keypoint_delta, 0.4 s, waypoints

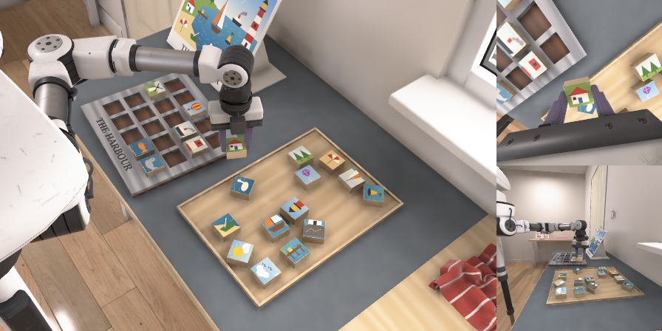R -6 894 817, 0 100 0, 99 0 16, 44. Base. Camera 982, 2 76 64, 100 -3 0

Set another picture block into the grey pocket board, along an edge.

R391499587512499528488499473
